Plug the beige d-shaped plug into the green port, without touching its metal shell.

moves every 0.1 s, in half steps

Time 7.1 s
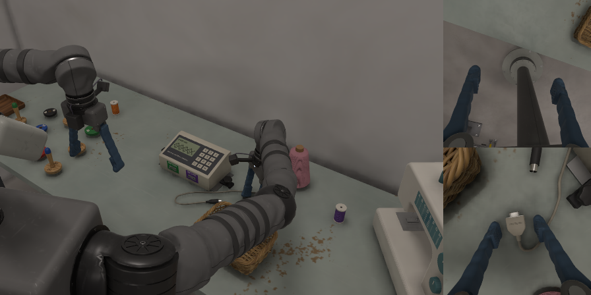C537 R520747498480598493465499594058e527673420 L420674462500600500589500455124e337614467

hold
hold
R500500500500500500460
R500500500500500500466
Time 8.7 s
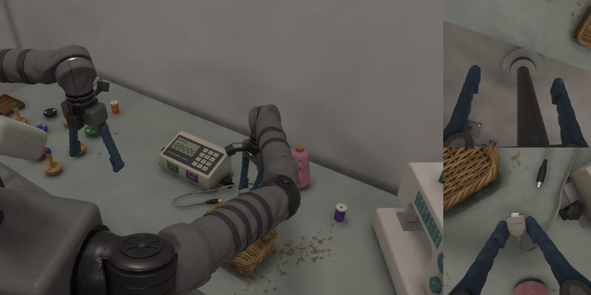C537 R516734497482598490445499583030e529667420 L420674462500600500589500455124e337614467

R452468496498440501500
R448478496500432500500
R446484497500430500500
R446486497500428500500
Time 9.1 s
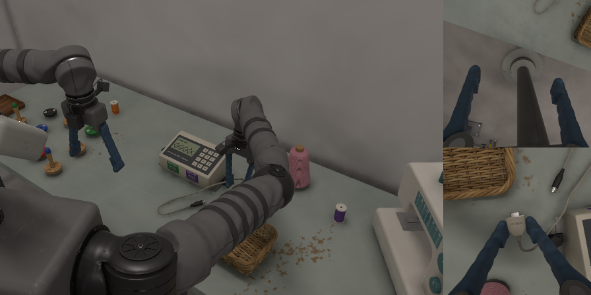C537 R507730497488598483416499554030e526662424 L420674462500600500589500455124e337614467

R446488497500428500500
R444488498500428500500
R444488498500430500500
R445490500500430500500
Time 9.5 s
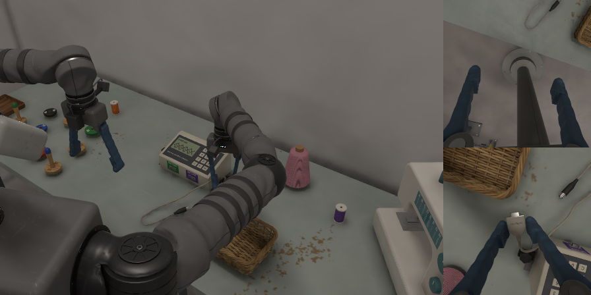C537 R497728496497598480401499512030e522658428 L420674462500600500589500455124e337614467

R446494502500428500500
R446498506500428500500
R447504510499428498500
R447506515500428500500e458494527
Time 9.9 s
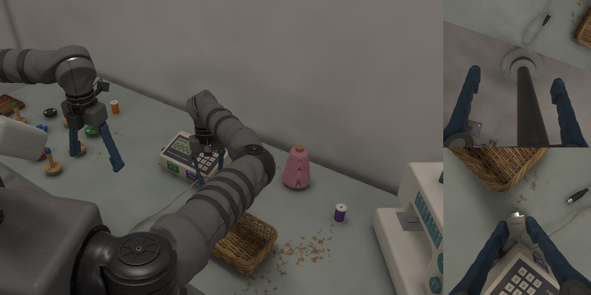C537 R488728498506598481405500468030e516655433 L420674462500600500589500455124e337614467

R446508518500428500500e457498525
R446510518500430500500
R446510518500430500500
R446510518500428500500
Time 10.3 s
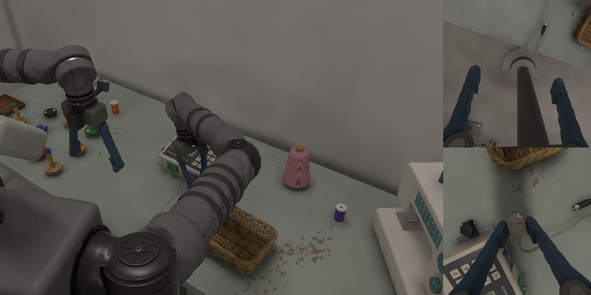C537 R478730501514598485428500430030e509655437 L420674462500600500589500455124e337614467

R446510518500428500500
R446510518502428499500
R447510519502428499500
R448510521501428502500
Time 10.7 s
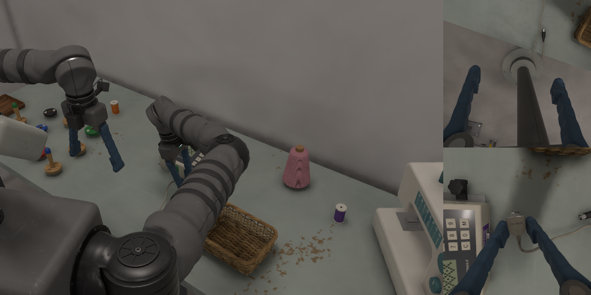C537 R468732504520598493466500406030e503653440 L420674462500600500589500455124e337614467

R450512525500428500500
R449514527500428500500
R451514531500430500500e464508510
R451514535500430500500e466512509
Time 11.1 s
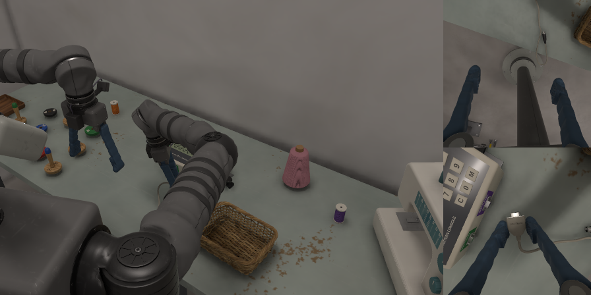C537 R460734509521598502510500401030e496653442 L420674462500600500589500455124e337614467

R454516536501428502500
R452516537503428501500
R454516536502428499500
R456516537502432499500
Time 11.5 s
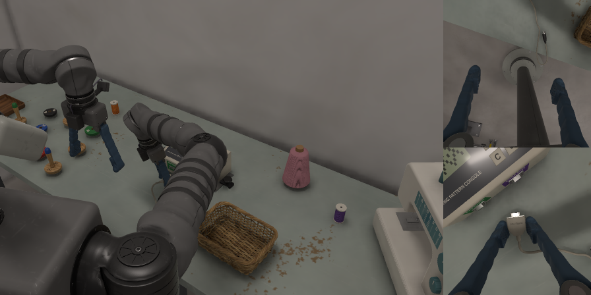C537 R451737515518598511552500415030e490655444 L420674462500600500589500455124e337614467

R463516536500436500500
R475514534500446500500
R486512533501456502500
R498508530503470501500
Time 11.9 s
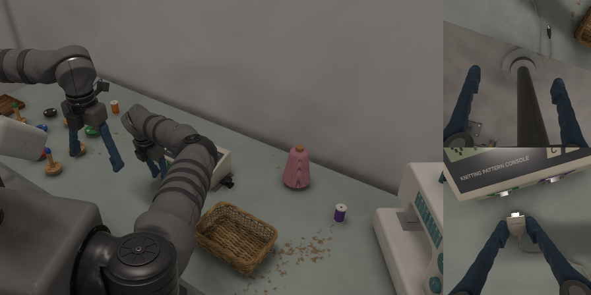C537 R447740522513598516577500436030e485656445 L420674462500600500589500455124e337614467

R505508527503480501500
R507506521502486499500
R506504515
R504502507500496500500
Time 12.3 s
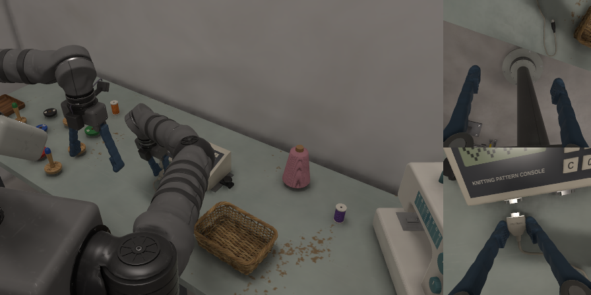C537 R448741525512598517581500442030e483658445 L420674462500600500589500455124e337614467

hold
hold
hold
hold
R502500504499498498500
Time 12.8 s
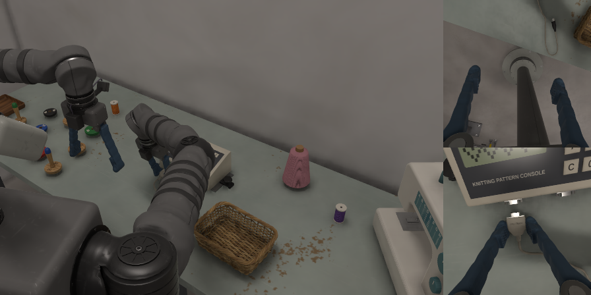C537 R448741525512598518582500442030e483658445 L420674462500600500589500455124e337614467

R506500506
R507500510497496499500
R509500509
R507500510
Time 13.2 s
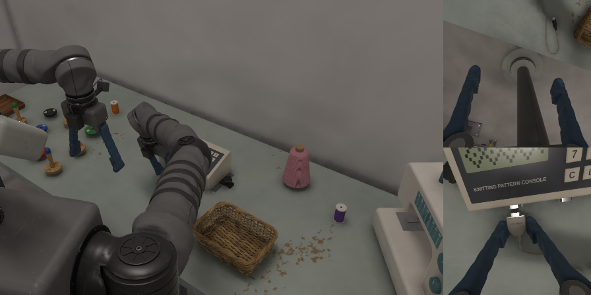C537 R449741527512598516583499444030e481658445 L420674462500600500589500455124e337614467

R506500508
R505500509
R506500508
R506500508
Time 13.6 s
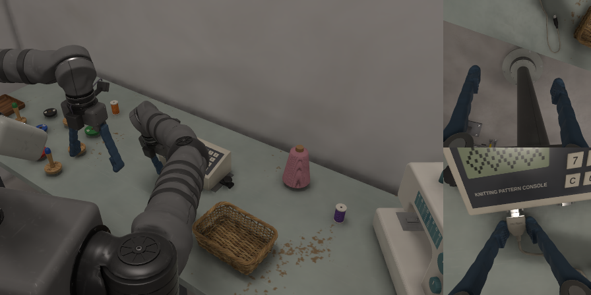C537 R450741528512598516583499444030e480658445 L420674462500600500589500455124e337614467

R507500510
R508498511
R509498513
R511500517
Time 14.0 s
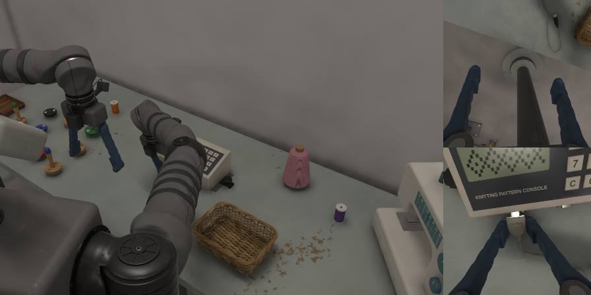C537 R450741529511598515583499444030e478658445 L420674462500600500589500455124e337614467

R511500517
R514500517504498498500
R515500519
R515500519
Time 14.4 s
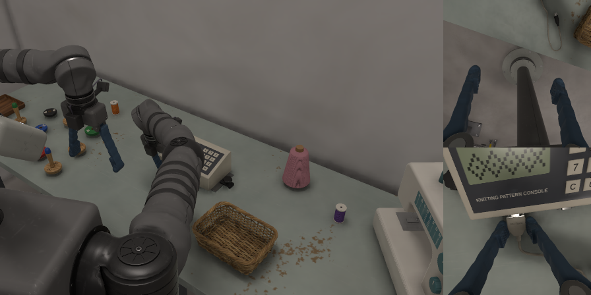C537 R451741529511598515583499444030e477659445 L420673462500600500589500455124e337614467

R517498523
R501502502500500500500
hold
hold
